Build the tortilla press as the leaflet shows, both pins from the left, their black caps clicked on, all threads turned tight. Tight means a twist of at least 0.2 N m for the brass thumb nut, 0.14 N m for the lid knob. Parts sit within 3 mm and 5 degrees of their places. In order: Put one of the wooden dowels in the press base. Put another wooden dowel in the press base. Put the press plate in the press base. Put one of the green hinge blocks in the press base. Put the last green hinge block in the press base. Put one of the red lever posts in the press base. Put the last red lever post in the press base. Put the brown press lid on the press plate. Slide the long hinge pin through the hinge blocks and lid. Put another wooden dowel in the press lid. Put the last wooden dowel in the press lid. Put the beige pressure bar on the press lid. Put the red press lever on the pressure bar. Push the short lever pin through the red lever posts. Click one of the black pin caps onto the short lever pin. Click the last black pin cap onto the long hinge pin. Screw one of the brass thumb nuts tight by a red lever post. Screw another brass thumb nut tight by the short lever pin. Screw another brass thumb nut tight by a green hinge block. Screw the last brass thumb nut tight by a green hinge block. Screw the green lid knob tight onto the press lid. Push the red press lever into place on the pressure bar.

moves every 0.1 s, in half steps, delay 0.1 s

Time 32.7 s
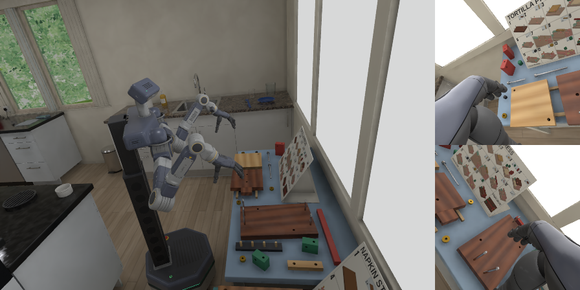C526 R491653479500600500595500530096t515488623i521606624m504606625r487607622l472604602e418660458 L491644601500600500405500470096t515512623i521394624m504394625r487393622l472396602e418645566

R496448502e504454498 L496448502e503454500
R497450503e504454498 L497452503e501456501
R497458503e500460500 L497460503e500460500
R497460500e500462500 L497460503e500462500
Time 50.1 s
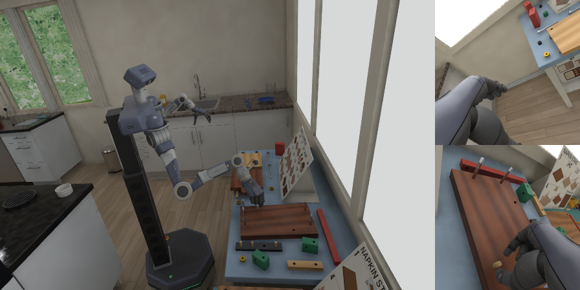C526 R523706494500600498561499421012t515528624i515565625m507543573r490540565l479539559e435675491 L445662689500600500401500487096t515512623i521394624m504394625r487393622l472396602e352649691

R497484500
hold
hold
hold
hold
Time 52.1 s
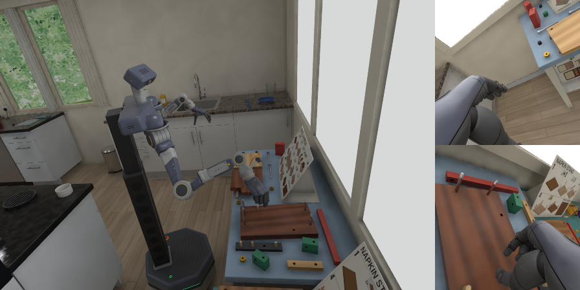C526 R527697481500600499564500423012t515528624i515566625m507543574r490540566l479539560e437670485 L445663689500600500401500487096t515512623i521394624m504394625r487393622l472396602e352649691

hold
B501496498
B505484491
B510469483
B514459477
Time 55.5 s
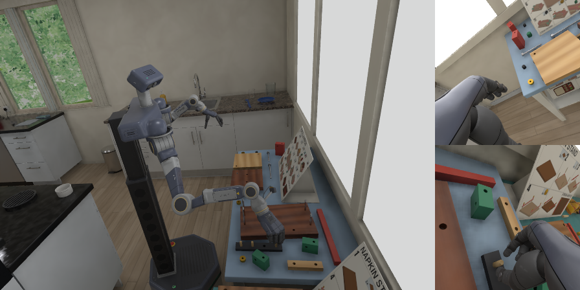C526 R535712437500600500561500421007t515531625i515564625m507543574r490540566l479539560e440671460 L468663663500600500400500496096t515512623i521394624m504394625r487393622l472396602e376649673

Rt500505500i500496500
Rt500505500i500496500
Rt500505500i500496500
Rt500501500i500499500
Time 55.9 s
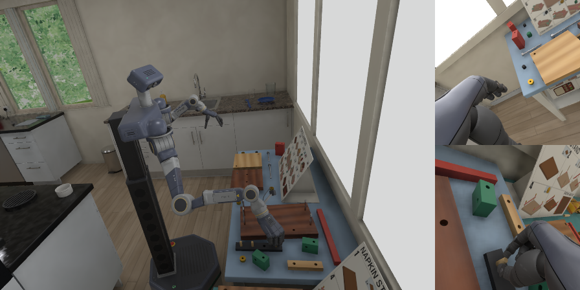C526 R535714437500600499561499421000t515536625i516559625m507543574r490540566l479539560e440672461 L468662663500600500400500496096t515512623i521394624m504394625r487393622l472396602e376649673

Rt501505498i501495498m500500499r500500499l500500499
Rt501507497i501493497m500500497r500500497l500500497
Rt501509497i501492498l501500497
Rm500500497r500500497
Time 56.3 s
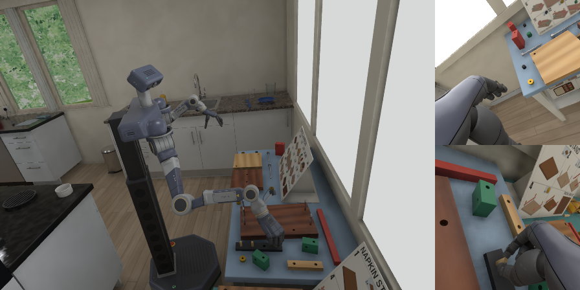C526 R535714437500600499561499421000t515538624i516558625m507543572r490540564l479539558e440672461 L468662663500600500400500496096t515512623i521394624m504394625r487393622l472396602e376649673

R499496501t500508498m500500497r500500497l501501497
R499480501m500500497
R499464499m500500497r500500497
R499458499t501507498m500500497r500501498l500501498
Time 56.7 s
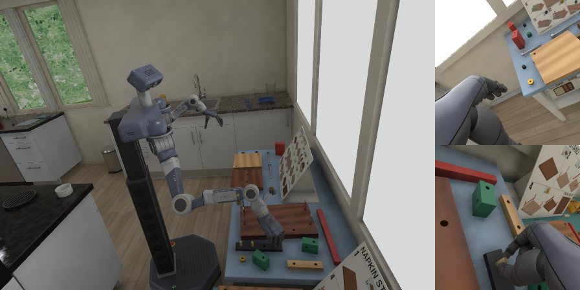C526 R535712437500600499561499421000t515538624i516558626m507543568r490540561l479540555e440671460 L468662663500600500400500496096t515512623i521394624m504394625r487393622l472396602e376649673

R497462500
R497478500m500501498r500501498
hold
hold
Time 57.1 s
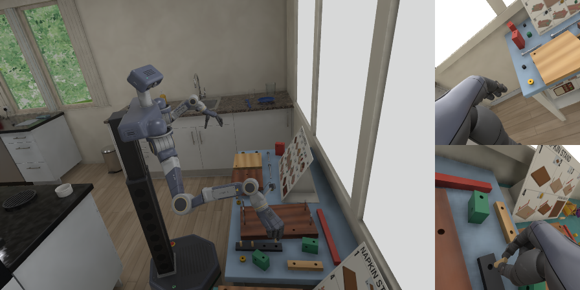C526 R535705437500600499561499421000t515538624i516558626m507544566r490541558l479541553e441670459 L468662663500600500400500496096t515512623i521394624m504394625r487393622l472396602e376649673

R503480503m500500499r499501499l500501499
R510466510
R533474529497500497500
R556492548496500496500e550480509
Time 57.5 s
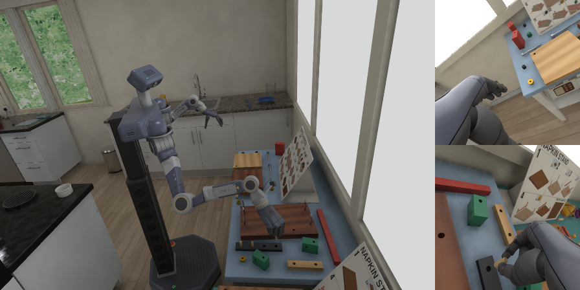C526 R536702438500600499561499421000t515538624i516558626m507544565r490542557l478541552e442669459 L468662663500600500400500496096t515512623i521394624m504394625r487393622l472396602e376649673

R569500555494500494500e558476514
R571502556494500494500
R564506552497500494500
R549510541497500494500
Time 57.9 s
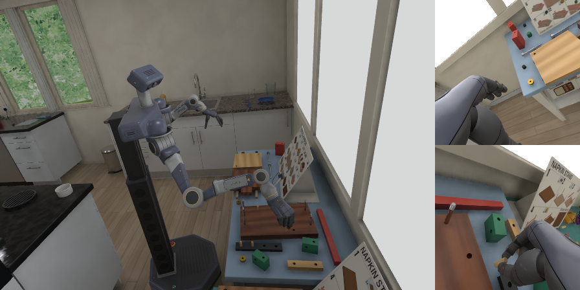C526 R551701449503600496561494421000t515538624i516558626m507544565r490542557l478542552e455664462 L468663663500600500400500496096t515512623i521394624m504394625r487393622l472396602e376649673

R527520523
R509526508
R499520501
hold
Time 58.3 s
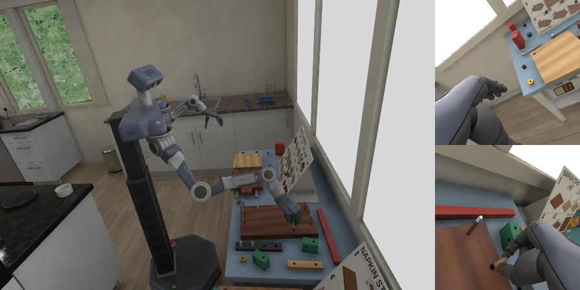C526 R558706454505600494561492421000t515538624i516558626m507544565r490542557l478542552e460663466 L468662663500600500400500496096t515512623i521394624m504394625r487393622l472396602e375649673

hold
hold
R499502499499500499500
R497504497497500500500
R497506497
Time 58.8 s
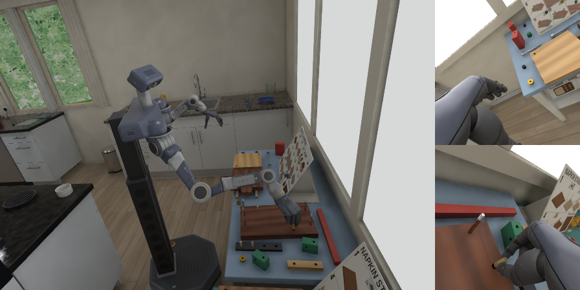C526 R558707454506600494561491421000t515538624i516558626m507544565r490542557l478542552e460664467 L468662663500600500400500496096t515512623i521394624m504394625r487393622l472396602e375649673

R497508500
R499512501
R499516501
R497516500
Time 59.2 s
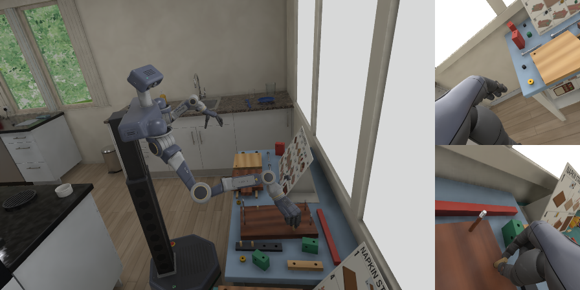C526 R558709454505600493561491421000t515538624i516558626m507544565r490542557l478542552e460664467 L468662663500600500400500496096t515512623i521394624m504394625r487393622l472396602e375649673

R497512500
R499506499
hold
hold
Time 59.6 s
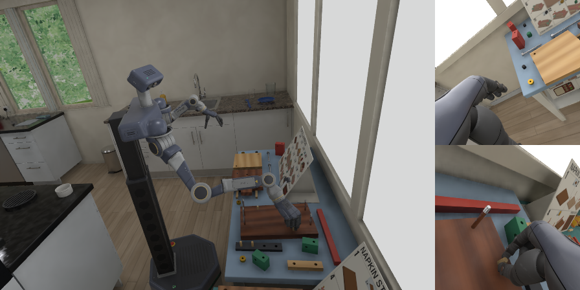C526 R558712454505600493561491421000t515538624i516558626m507544565r490542557l478542552e460665468 L468662663500600500400500496096t515512623i521394624m504394625r487393622l472396602e375649673

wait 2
Rt501505498i501494498
R497498500t500502499i500498499
Rt500499500i500501500
Rt500498500i500503500
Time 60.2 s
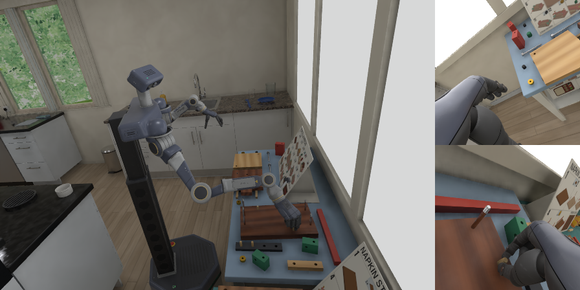C526 R558712454505600493561491421000t515537624i516558626m507544565r490542557l478542552e460665468 L468662663500600500400500496096t515512623i521394624m504394625r487393622l472396602e375649673

Rt500497500i500503500
Rt500496500i499504500
Rt500493500i499505500m500499503r500499504l500500502
Rm500498504l501498505
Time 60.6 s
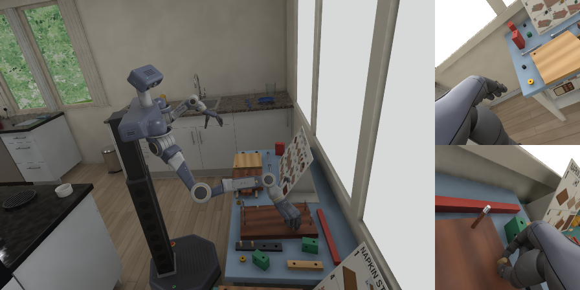C526 R558712454505600493561491421004t515534624i516562626m507544565r490542557l478542552e460665468 L468662663500600500400500496096t515512623i521394624m504394625r487393622l472396602e375649673

Rm499499507
Rr500500502l500500503
R499494499m499501504r500500502l500500502
R499478499m500500502
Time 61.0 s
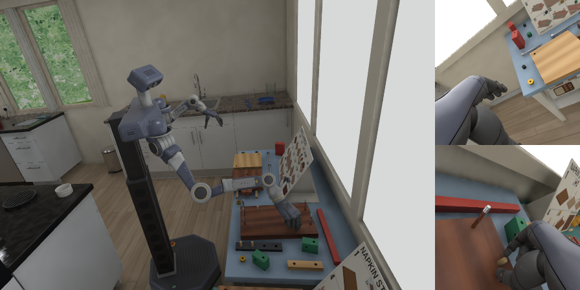C526 R558712454505600493561491421011t515529624i515566626m506543571r490541562l479540557e460665468 L468662663500600500400500496096t515512623i521394624m504394625r487393622l472396602e375649673

R497460500m500500502r500500502e504486487
R497452500r500500502l500500501
R499458499m500501501r500500502
R499474499m500501501r500500502
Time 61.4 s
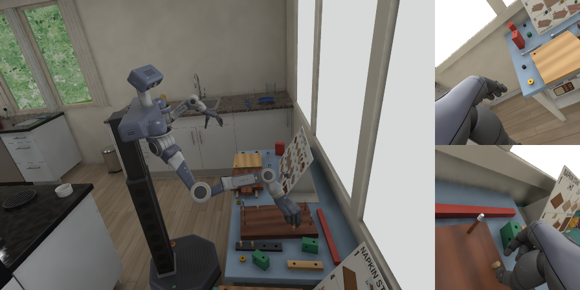C526 R558705454506600493561491421011t515528624i515566626m506543573r490541564l478540558e460663466 L468662663500600500400500496096t515512623i521394624m504394625r487393622l472396602e375649673

Rl501499501
hold
hold
Lm500501500
Li498500500m500515500r500508501l500501501
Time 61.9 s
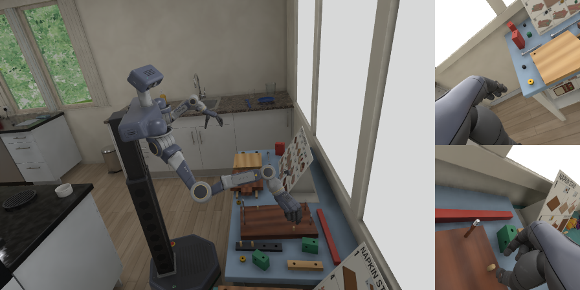C526 R558702454505600493561491421011t515528624i515566626m506544574r490541566l479539559e461662465 L468662663500600500400500496096t515512623i521394624m504394625r487393622l472396602e375649673

Li496500500m500547485r500538496l502520507
Li495500500m501555465r502563471l505552498
Lm502542453r502554450l507563471
Li498500500m502518464r502527451l505542452
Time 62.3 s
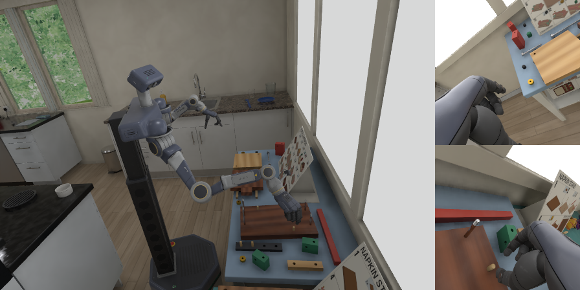C526 R558702454505600493561491421011t515528624i515566626m506544574r490541566l479539560e461662465 L468662663500600500400500496076t515512623i517395624m505447601r488447606l475434607e375649673

Lr501505473l502513461
Ll500499482
Lr501500498l500499496
R497488503500498500500t500492500i500507500 L501506490499494499500t500492501i500508501r500500498l501500498
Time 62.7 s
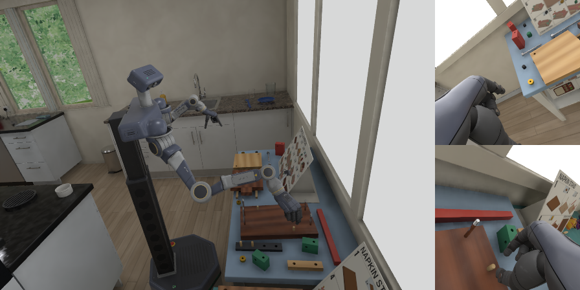C526 R558702454505600493561491421011t515528624i515566626m506544574r490541566l479539560e461662465 L468662663500600500400500496072t515512623i515395624m506457575r490460568l478461561e375649673

R496470510501494499500t500483500i500516500 L508520474493486496500t500488501i500511501
R494466533503484500500t500480500i500520500 L515532459490478493500t500487501i500512501
R490482565506470503500 L519540449488470492500t500490500i500504500
R487496589509460503500e487512502 L521544443487468490500t500489501i500513501m500500498r500499499l500500499
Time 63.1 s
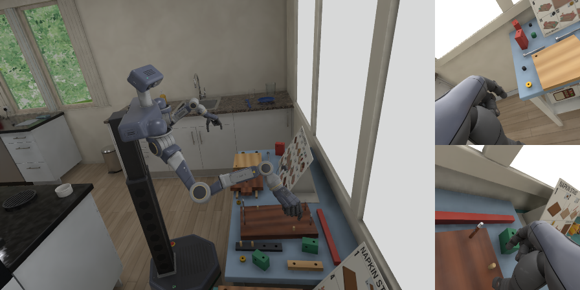C526 R557697462506600496570493429040t515510625i515585626m506544574r490541566l479539560e459663465 L471669655504600494402503480051t515498624i516407625m506457575r490460566l479461560e377657669

R484500598510456504500e487512502 L520546442486468489500t500496500i500504500m500500499r500499500l499500500
R484500598510456504500e490512504 L520546442486466489500t500492500i500507500l500500499
R485500599510454504500e496510507 L520546442487466490500t501479498i501518499m500500498r500500498l500500498
R485498599510454504500e500506508 L520540447488470492500t500496500i500505500m500500501r500501500l501500500
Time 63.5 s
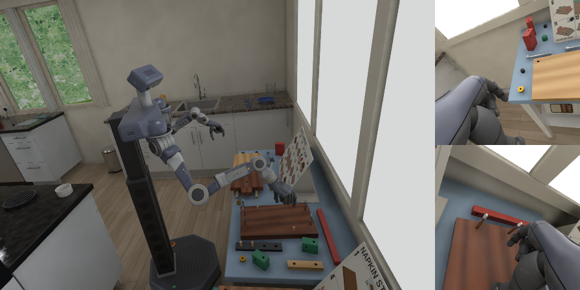C526 R555697481503600503588498452043t515507624i515587626m506544574r490541566l479539560e457665465 L476678643513598486409506459040t515490625i516415626m506457574r490460566l478461559e379666662

R485500599510456504500e504504510 L516534457490476493500t499507500i499495500r500500501
R485500599511456503500e507502510 L508522472494484494500t499513500
R485500599510454501500e512500511 L501508490497492497500
R485498599509454503500e517496514
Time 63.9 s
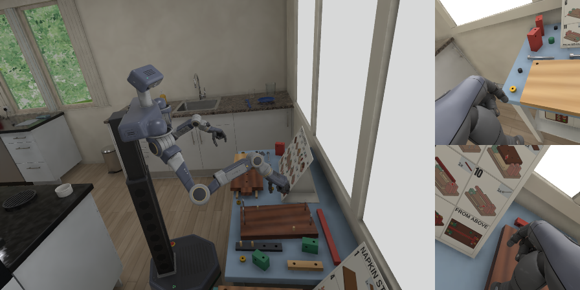C526 R552697506498599511599503489043t515507624i515587626m506544574r490541566l479539560e459666468 L480684635520596482417507444042t515492624i515414626m506457574r490460566l479461559e382676652

R485498599510456504500e522494518 L499500501
R485500599510456504500e526492522
R487500598511456503500e529490525 L497500500
R487498598511456503500e532488528
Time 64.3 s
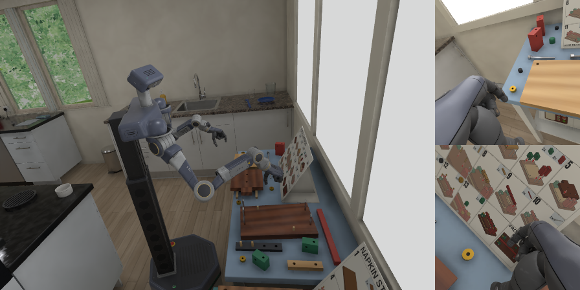C526 R549697525491598516598506519043t515507624i515587626m506544574r490541566l479539560e462665471 L480684635520596482417507444043t515493624i515414626m506457574r490460566l479461559e382676652

R485498599509456503500
R485500599509456503500
R487498601511456503500
R487498601511454503500
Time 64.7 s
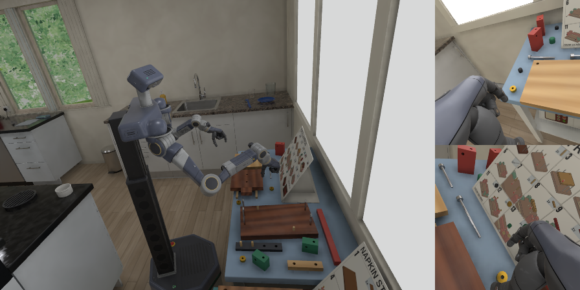C526 R547697547483597518586505551043t515507624i515587626m506544574r490541566l479539560e470662478 L479684635520596482417507444043t515493624i515414626m506457574r490460566l479461559e382676652

R485500599509454503500
R485500597509456503500
R485498594509458503500e539468573
R488498582509464503500e530468570
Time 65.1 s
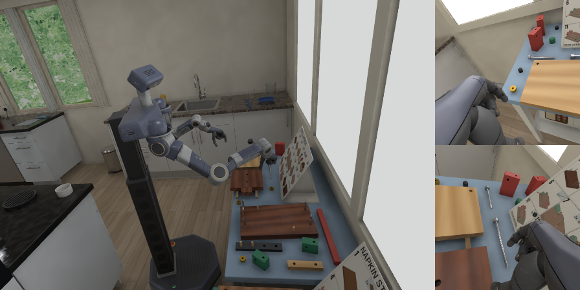C526 R544698569474595518564503577043t515507624i515587626m506544574r490541566l479539560e478658492 L479684635520596482417507444043t515493624i515414626m506457574r490460566l479461559e382676652

R492498561507474501500e520474560
R494500536506484500500
R495498511
R496498499
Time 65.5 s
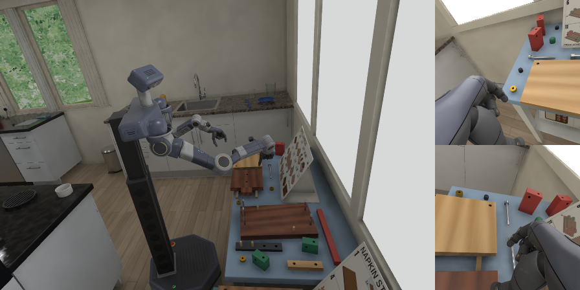C526 R542698581470594517549500587043t515507624i515587626m506544574r490541566l479539560e484652504 L479684636520596482417507444043t515493624i515414626m506457574r490460566l479461559e382676652

R498498496500500500500
hold
hold
hold
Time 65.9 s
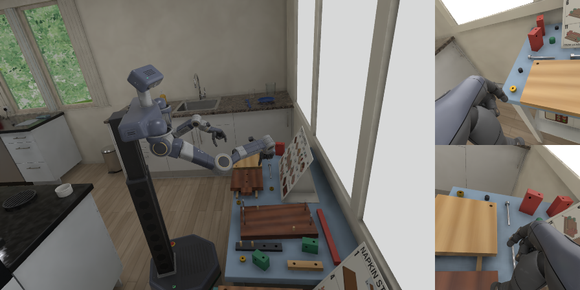C526 R542697581470594517549500587043t515507624i515587626m506544574r490541566l479539560e484652504 L479684635520596482417507444043t515493624i515414626m506457574r490460566l479461559e382676652

hold
R498500496 L498500496
hold
hold
L499498499
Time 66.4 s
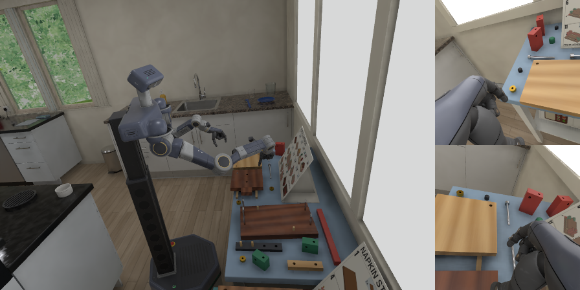C526 R542698581470594517549500587043t515507624i515587626m506544574r490541566l479539560e484652504 L480684635520596482417507444043t515493624i515414626m506457574r490460566l479461559e382676652

hold
B500499501
B503495509
B509487524
B516478541
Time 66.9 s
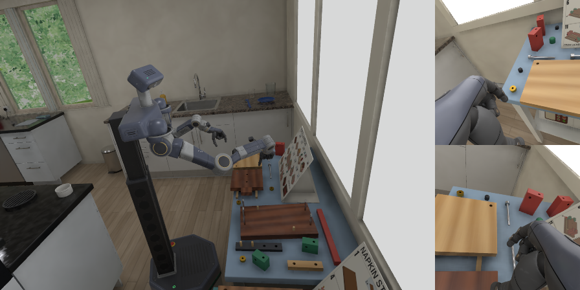C526 R543698582470594516548500588043t515507624i515587626m506544574r490541566l479539560e485652504 L479684635520596482418507444043t515493624i515414626m506457574r490460566l479461559e382676651

B521471554
B524466562
B525465566
B525466564
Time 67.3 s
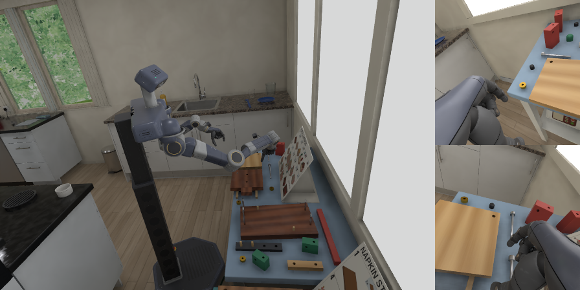C526 R548698596468594512534500594043t515507624i515587626m506544574r490541566l479539560e502652511 L477684639522596486427507432043t515493624i515414626m506457574r490460566l479461559e378676640

R494496500 B522470558
B518476547
B512484532
B505492514
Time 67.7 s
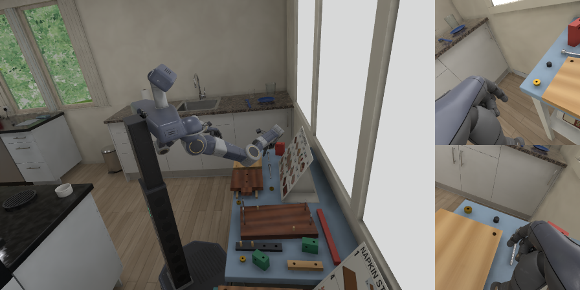C526 R551698613466594506517500599043t515507624i515587626m506544574r490541566l479539560e520652521 L473684643524596490440507420043t515493624i515414626m506457574r490460566l479461559e375676627

hold
hold
hold
hold
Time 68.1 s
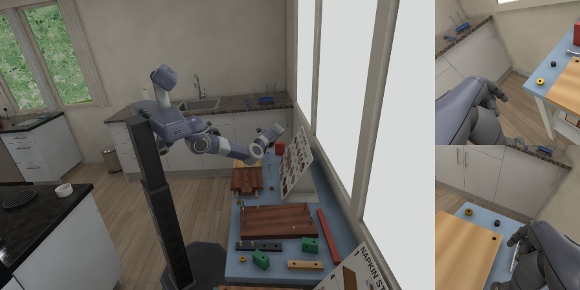C526 R550697615466594505515500599043t515507624i515587626m506544574r490541566l479539560e523652522 L472684643525596491442507419043t515493624i515414626m506457574r490460566l479461559e375676625

hold
hold
hold
hold
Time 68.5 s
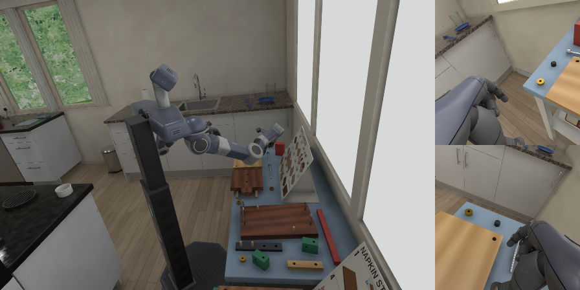C526 R551698615466594505515500599043t515507624i515587626m506544574r490541566l479539560e522652522 L473684643525596490442507419043t515493624i515414626m506457574r490460566l479461559e375676625

hold
R501516493 L511510486498492496500
R503534489500502500500 L525522471494482492500
R503540489 L534528458491474489500
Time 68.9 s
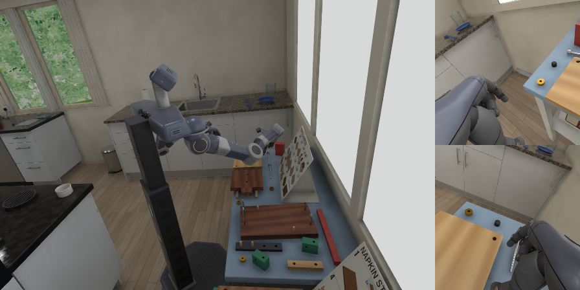C526 R551700614466594505515500599043t515507624i515587626m506544574r490541566l479539560e522653522 L474686642527596490446507416043t515493624i515414626m506457574r490460566l479461559e378679621

R503534491 L537532452493470487500
R500520494 L538534451493470487500
L538532451491470486500
L538534451491470486500
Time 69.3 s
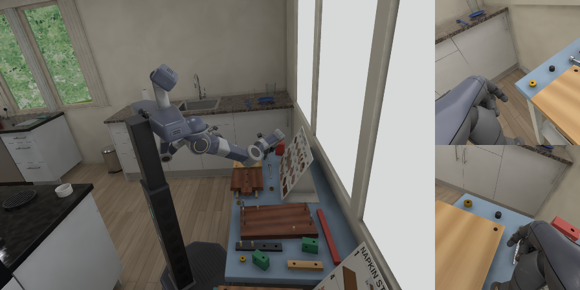C526 R551706613466594505516500599043t515507624i515587626m506544574r490541566l479539560e521655522 L483693632538592491466505406043t515493624i515414626m506457574r490460566l479461559e386686610

L538534454493470487500
L537534455493472487500
L530536460493476490500
L518538476496484493500
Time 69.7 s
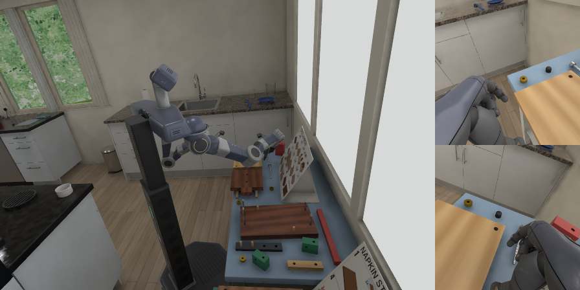C526 R551706613466594505516500599043t515507624i515587626m506544574r490541566l479539560e521655522 L491699623547588495485502401043t515493624i515414626m506457574r490460566l479461559e391689602

L505534491
L497520500
hold
hold
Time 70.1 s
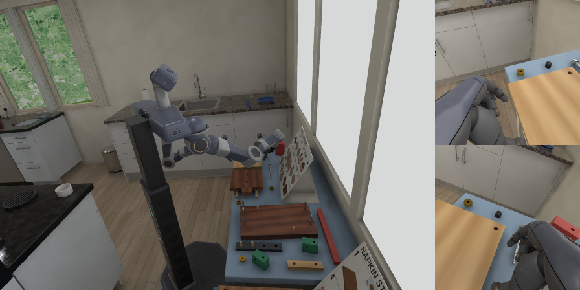C526 R551706613466594505516500599043t515507624i515587626m506544574r490541566l479539560e521655522 L494706620550587497492500400043t515493624i515414626m506457574r490460566l479461559e392689602

hold
L499500499
hold
R497498500
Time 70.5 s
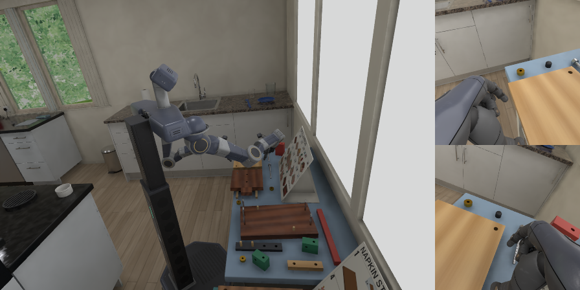C526 R551706613466594505516500599043t515507624i515587626m506544574r490541566l479539560e521655522 L494706620550587496492500400043t515493624i515414626m506457574r490460566l479461559e392689602

hold
hold
R496498499
hold
hold
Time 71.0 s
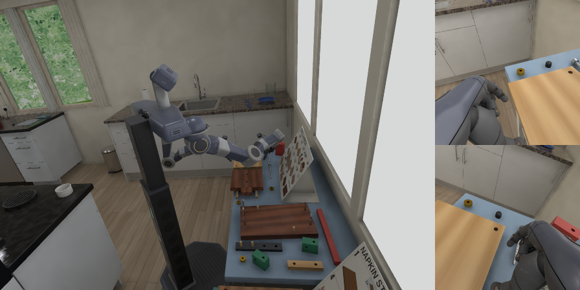C526 R551706613466594505516500599043t515507624i515587626m506544574r490541566l479539560e521655522 L494706620550587496492500400043t515493624i515414626m506457574r490460566l479461559e392689602

R499506499500502500500 L497506497
R497516497 L498516496
R494526497 L500526497
R494532497 L503532497
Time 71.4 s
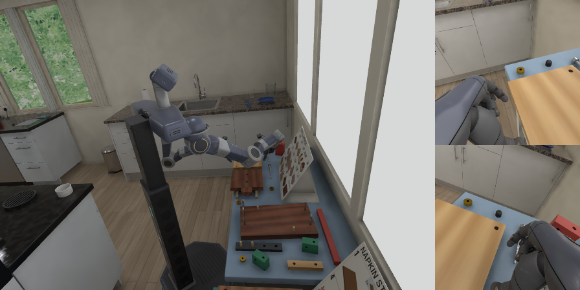C526 R551709613466594506517500599043t515507624i515587626m506544574r490541566l479539560e520656523 L494709620550587496492500400043t515493624i515414626m506457574r490460566l479461559e391688604

R493530499 L504530498
R492524500 L504524498
R489514500 L506516497
R487504499 L507506496
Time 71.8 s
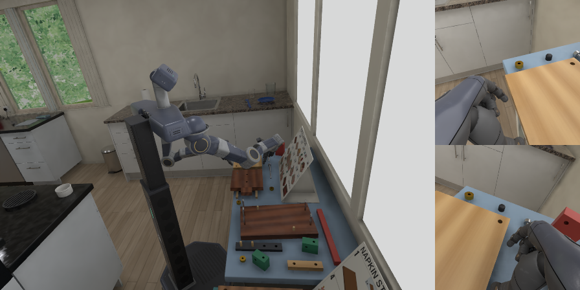C526 R550715613466594506517500599043t515507624i515587626m506544574r490541566l479539560e518658524 L495715620550587496492500400043t515493624i515414626m506457574r490460566l479461559e391688604

R487500499 L508500497
R487498499 L510498498
R482498499t502499500 L516500498
R476500502t504499500 L518500498t504500501
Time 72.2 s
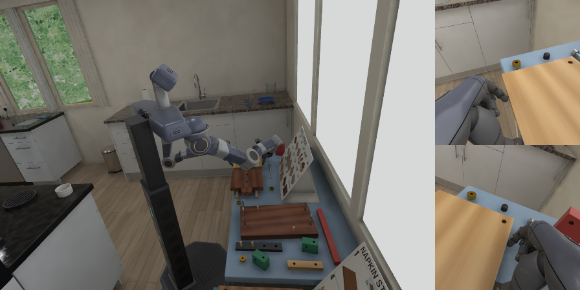C526 R548715613467594506517500599043t511508624i515587626m506544574r490541566l479539560e518660522 L497715619550587496492500400044t511494624i515414626m506457574r490460566l479461559e393690600

R475502503t507499500 L518500495t507499501
R475502503t510498501 L517500494t510499501i503499500
Rt512498501i504499500 L515500493t513498501
R475500503t514497501 L514498491498502496500t515498501i504499500
